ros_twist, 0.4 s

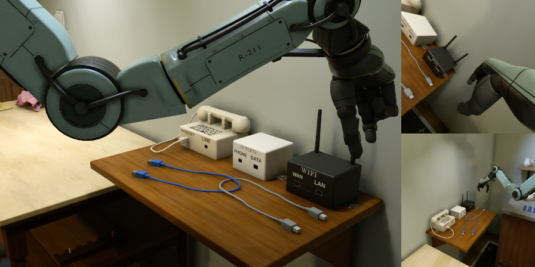R 627 -426 185, 3 -24 -97, 100 9 1, 40, tips 20 14 149, 20 94 150, 8 53 90, -13 48 80. Camera -55 -674 424, 71 63 -32, 66 -75 -1

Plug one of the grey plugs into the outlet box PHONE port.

twist: {linear: {x: 0.026, y: 0.114, z: -0.118}, angular: {x: -0.36, y: -0.04, z: 0.13}}
gripper: {position: 0.025}
thumb: {thumb_x: 0.000, thumb_y: 0.020, thumb_z: -0.002}
index: {index_x: 0.001, index_y: -0.025, index_z: -0.004}
middle: {middle_x: 0.000, middle_y: 0.000, middle_z: -0.006}
ring: {ring_x: 0.000, ring_y: 0.001, ring_z: -0.006}
